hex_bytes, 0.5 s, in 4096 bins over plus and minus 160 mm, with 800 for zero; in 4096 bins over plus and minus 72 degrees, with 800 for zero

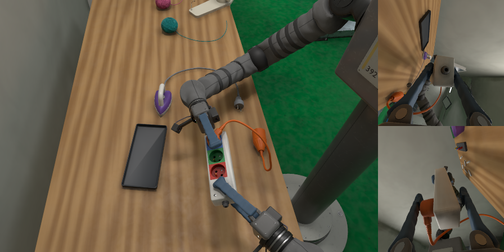R 74 670 409, 28 -6 -96, 27 96 2, 101. L 78 679 312, -65 8 76, -22 -97 -9, 41. Camera 845, -1 80 60, 100 1 0

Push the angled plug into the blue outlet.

8018067FC8058007FCCC3800800800800800800BE6
